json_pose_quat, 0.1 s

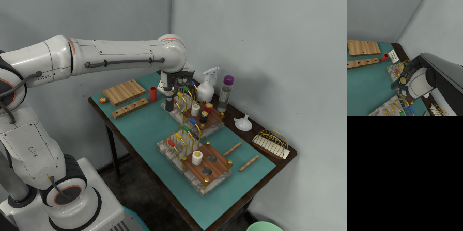R 544 74 236, 2 3 -100, 83 56 3, 28, tips 21 42 176, 34 94 178, 9 89 177, -14 61 80, -31 59 73. Base. Camera 44 -465 808, 51 52 -69, 75 -66 5
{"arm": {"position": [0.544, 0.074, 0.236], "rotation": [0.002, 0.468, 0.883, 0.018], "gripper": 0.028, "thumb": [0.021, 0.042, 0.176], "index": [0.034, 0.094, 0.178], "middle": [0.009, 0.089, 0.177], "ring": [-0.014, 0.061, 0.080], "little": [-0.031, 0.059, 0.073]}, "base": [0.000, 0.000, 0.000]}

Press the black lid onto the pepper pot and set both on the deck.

{"arm": {"position": [0.532, 0.021, 0.246], "rotation": [0.000, 0.503, 0.864, 0.012], "gripper": 0.013, "thumb": [0.022, 0.055, 0.173], "index": [0.033, 0.087, 0.176], "middle": [0.009, 0.083, 0.175], "ring": [-0.014, 0.062, 0.079], "little": [-0.030, 0.059, 0.073]}}
